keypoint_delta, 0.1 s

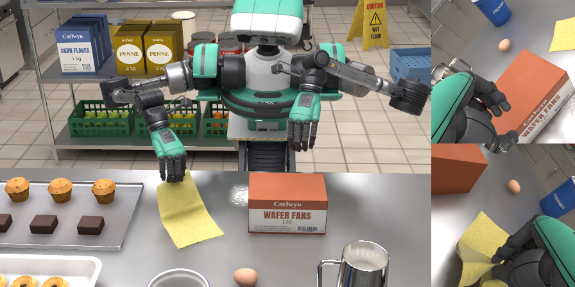R -130 759 1199, 1 100 -5, 51 -5 -86, 0, tips 14 39 125, 21 52 126, 3 49 126, -13 47 122, -28 49 109. L 194 678 1224, 0 100 1, 38 -1 92, 27, tips 15 -26 124, 21 -67 125, 4 -68 125, -12 -69 122, -27 -71 110. Camera 872, -2 48 88, 100 4 0

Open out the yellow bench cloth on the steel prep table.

R483523529489499522494503514t501515495i499490497m500497498r500500500l500500500 L450501505503501501494500496t500500500i500500500m500499500r500499500l500500500
